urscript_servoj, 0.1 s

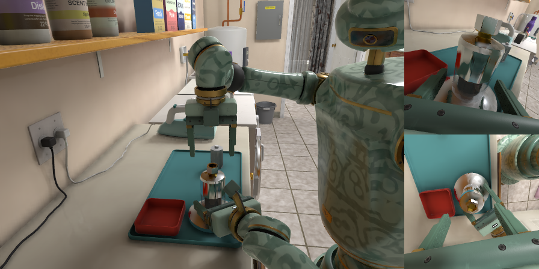R joints 111 4 -74 83 -134 136 122, 475 33 195, 0 0 -100, -100 3 0, 81. L joints 28 38 -33 125 -120 43 -37, 469 43 61, 41 -89 -22, -91 -42 1, 88. Torso joints 236. Base. Camera 492 600 470, 1 -92 -38, -100 0 -3
servoj([1.9313, 0.0688, -1.2966, 1.4553, -2.3456, 2.3764, 2.1366]) # right
rq_move(67) # right
servoj([0.4836, 0.6708, -0.5756, 2.1872, -2.0960, 0.7450, -0.6428]) # left
rq_move(51) # left
set_torso([0.236])
set_base([0.000, 0.000, 0.0000])

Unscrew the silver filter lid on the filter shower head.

servoj([1.8997, 0.0618, -1.2547, 1.4618, -2.4269, 2.4402, 2.5693]) # right
servoj([0.5055, 0.6271, -0.6064, 2.1583, -2.1442, 0.7526, -0.6283]) # left
set_base([0.000, 0.000, -0.0001])
